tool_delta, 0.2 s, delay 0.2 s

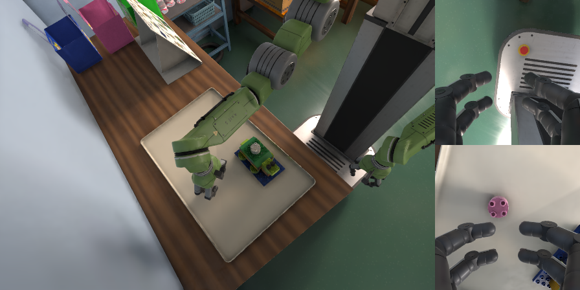R -131 694 208, 1 100 1, 40 -2 92, 25, tips 18 -20 131, 18 21 130, -18 20 130, -18 -20 130. L 435 957 282, 0 100 0, -71 0 70, 40, tips 18 28 146, 18 -28 146, -18 -28 146, -18 28 146. Base. Camera 1516, -15 89 43, 99 17 0

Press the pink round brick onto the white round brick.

R512489507502501495501i500500500m500500500r500500500 L499500500500500500501t500500500i500499500m500499500r500501500 B500500500
